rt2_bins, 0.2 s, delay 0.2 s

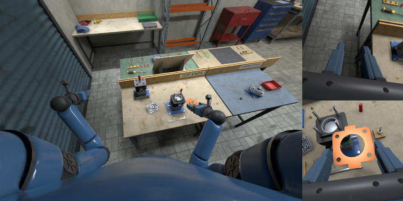R 479 -310 231, 74 10 -67, 14 -99 1, 82. L 520 438 324, 78 12 -62, 16 -99 0, 34. Base. Head 0 56. Camera 101 0 852, 56 0 -83, 0 -100 0

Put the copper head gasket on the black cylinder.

0 129 139 126 127 128 132 40 128 128 128 128 128 128 163 128 128 128 128 128
